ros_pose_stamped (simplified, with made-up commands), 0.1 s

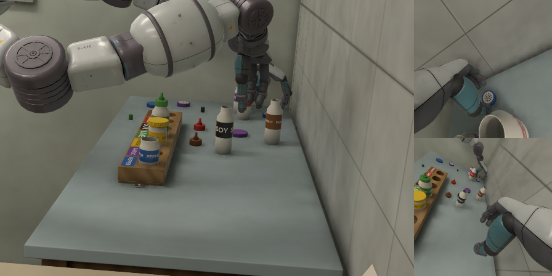R 878 -1 217, 0 0 -100, 23 97 0, 64, tips 22 16 154, 34 100 155, 9 100 155. L 874 696 48, 1 1 -100, -96 -29 -1, 55, tips 22 -20 154, 34 -95 155, 9 -96 155. Base. Camera 1040 -1432 554, -17 94 -29, 98 20 7
right_pose: {position: {x: 0.8783, y: -0.0010, z: 0.2172}, orientation: {x: -0.115, y: -0.993, z: -0.001, w: 0.001}}
right_gripper: {position: 0.0638}
right_thumb: {thumb_x: 0.0216, thumb_y: 0.0158, thumb_z: 0.1535}
right_index: {index_x: 0.0339, index_y: 0.1001, index_z: 0.1545}
right_middle: {middle_x: 0.0089, middle_y: 0.1000, middle_z: 0.1546}
left_pose: {position: {x: 0.8738, y: 0.6958, z: 0.0483}, orientation: {x: -0.803, y: 0.596, z: -0.003, w: 0.006}}
left_gripper: {position: 0.0553}
left_thumb: {thumb_x: 0.0217, thumb_y: -0.0199, thumb_z: 0.1535}
left_index: {index_x: 0.0338, index_y: -0.0954, index_z: 0.1545}
left_middle: {middle_x: 0.0090, middle_y: -0.0957, middle_z: 0.1546}
base: {forward: 0.0000, left: 0.0000, turn_left: 0.000}

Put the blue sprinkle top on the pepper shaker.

right_pose: {position: {x: 0.8780, y: -0.0013, z: 0.2178}, orientation: {x: -0.115, y: -0.993, z: -0.001, w: 0.001}}
right_gripper: {position: 0.0642}
right_thumb: {thumb_x: 0.0217, thumb_y: 0.0152, thumb_z: 0.1535}
right_index: {index_x: 0.0339, index_y: 0.1006, index_z: 0.1545}
right_middle: {middle_x: 0.0089, middle_y: 0.1001, middle_z: 0.1546}
left_pose: {position: {x: 0.8745, y: 0.6952, z: 0.0443}, orientation: {x: -0.804, y: 0.595, z: -0.004, w: 0.008}}
left_gripper: {position: 0.0551}
left_thumb: {thumb_x: 0.0218, thumb_y: -0.0196, thumb_z: 0.1535}
left_index: {index_x: 0.0337, index_y: -0.0951, index_z: 0.1545}
left_middle: {middle_x: 0.0090, middle_y: -0.0952, middle_z: 0.1545}
base: {forward: -0.0001, left: 0.0000, turn_left: 0.000}
